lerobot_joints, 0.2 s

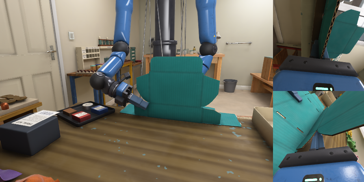R joints -1 14 60 67 -80 19, 503 -12 58, 5 91 -41, 55 32 77, 0. L joints -47 -19 60 -127 -62 58, 369 129 1, 100 -3 1, -1 0 100, 6. Torso joints 711. Base. Camera 1119 135 288, -93 -27 -26, -27 96 -2
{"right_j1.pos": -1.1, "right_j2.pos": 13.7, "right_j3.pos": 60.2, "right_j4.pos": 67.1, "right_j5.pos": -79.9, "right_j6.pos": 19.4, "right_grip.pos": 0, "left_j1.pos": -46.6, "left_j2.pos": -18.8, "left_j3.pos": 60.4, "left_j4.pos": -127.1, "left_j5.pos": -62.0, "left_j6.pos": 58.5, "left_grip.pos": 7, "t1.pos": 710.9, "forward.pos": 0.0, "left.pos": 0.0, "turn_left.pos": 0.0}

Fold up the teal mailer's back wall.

{"right_j1.pos": -2.0, "right_j2.pos": 12.1, "right_j3.pos": 60.3, "right_j4.pos": 71.1, "right_j5.pos": -78.4, "right_j6.pos": 25.4, "right_grip.pos": 0, "left_j1.pos": -46.0, "left_j2.pos": -18.9, "left_j3.pos": 60.5, "left_j4.pos": -128.2, "left_j5.pos": -61.3, "left_j6.pos": 59.0, "left_grip.pos": 0, "t1.pos": 710.7, "forward.pos": 0.0, "left.pos": 0.0, "turn_left.pos": 0.0}
